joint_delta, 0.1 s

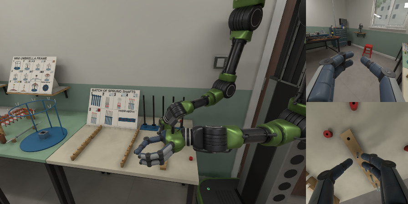R joints -28 5 80 -38 -69 -109, 501 -66 782, 0 0 -100, -82 57 0, 20, tips 0 -19 146, 12 18 147, -12 18 146. L joints 12 -12 109 66 -25 26, 604 332 1045, 87 49 -8, 49 -87 -3, 16, tips 0 17 146, 12 -16 147, -12 -16 146. Torso joints 699. Base. Camera 562 679 1364, 1 -92 -40, -100 -1 -2

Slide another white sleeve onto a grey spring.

R495502473492518523499t500500500i500500500m500500500 L500500500501500499501t500500500i500500500m500501500 B500500500
